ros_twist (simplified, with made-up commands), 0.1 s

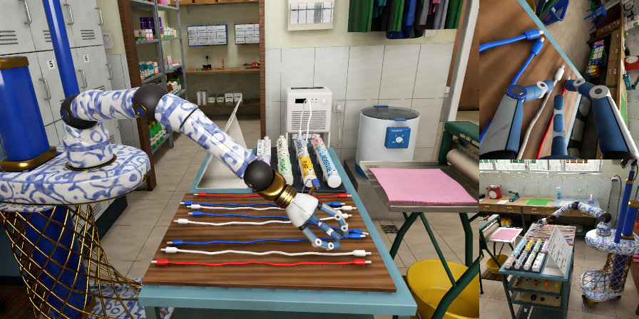R 831 -233 857, 79 -16 -59, 12 -91 41, 21, tips 0 -19 146, 16 9 146, -16 9 146. Base. Camera 697 -936 1345, -14 92 -37, 99 13 -4

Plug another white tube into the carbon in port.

twist: {linear: {x: 0.064, y: -0.022, z: -0.042}, angular: {x: 0.00, y: 0.00, z: 0.00}}
gripper: {position: 0.021}
thumb: {thumb_x: 0.000, thumb_y: 0.000, thumb_z: 0.000}
index: {index_x: 0.000, index_y: 0.000, index_z: 0.000}
middle: {middle_x: 0.000, middle_y: 0.000, middle_z: 0.000}
cmd_vel: {linear: {x: 0.000, y: 0.000}, angular: {z: 0.00}}
